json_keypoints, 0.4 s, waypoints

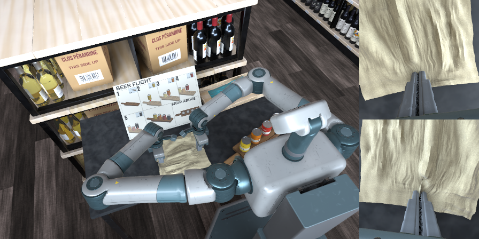R 412 194 14, 0 0 -100, 100 0 0, 2. L 412 402 13, 0 -1 -100, -100 8 0, 2. Base. Camera -253 437 1205, 59 -14 -80, -31 -95 -7
{"right": {"points": [411.9, 193.4, 133.6, 401.1, 193.5, 13.6, 423.2, 193.5, 13.6]}, "left": {"points": [412.8, 402.8, 133.4, 401.3, 402.6, 13.5, 423.1, 400.8, 13.4]}, "base": [0.0, 0.0, 0.000]}

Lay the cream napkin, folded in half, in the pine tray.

{"right": {"points": [416.1, 180.4, 259.6, 404.7, 180.6, 139.5, 428.3, 180.5, 139.6]}, "left": {"points": [416.7, 397.3, 258.7, 404.3, 396.2, 138.6, 429.5, 395.5, 138.7]}, "base": [0.0, 0.1, 0.000]}
